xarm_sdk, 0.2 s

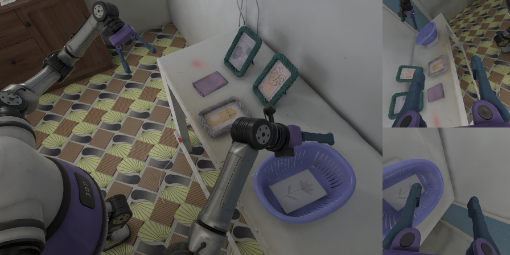R 781 -221 237, 78 -15 -61, 48 -49 73, 100. L 487 307 259, 20 -84 -51, -93 -1 -36, 100. Camera 414 -456 865, 15 56 -81, 91 -41 -11
right.set_servo_cartesian([781.3, -220.7, 237.1, 130.1, -17.9, 64.7])
right.set_gripper_position(850)
left.set_servo_cartesian([486.9, 307.2, 258.8, -144.7, -51.5, -118.5])
left.set_gripper_position(850)

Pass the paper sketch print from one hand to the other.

right.set_servo_cartesian([784.0, -223.9, 220.1, 130.1, -17.9, 64.8])
left.set_servo_cartesian([487.0, 307.1, 258.7, -144.7, -51.5, -118.5])
